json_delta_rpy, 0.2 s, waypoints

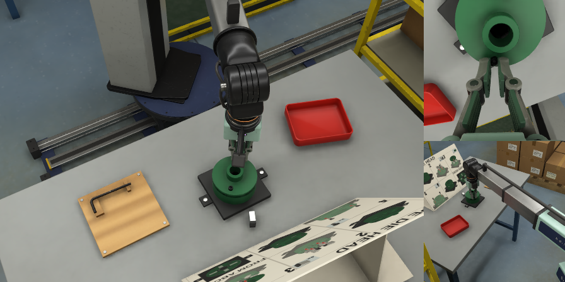R 389 -769 75, 0 0 -100, -99 -16 0, 9. Base. Camera 461 -1328 944, -13 55 -83, 97 24 1

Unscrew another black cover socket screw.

{"arm": {"position": {"x": -4.7, "y": -2.6, "z": 0.0}, "rotation": {"roll": 0.0, "pitch": 0.0, "yaw": 40.5}, "grip": 0.00}, "base": {"forward": 0.1, "left": 0.1, "turn_left": 0.0}}
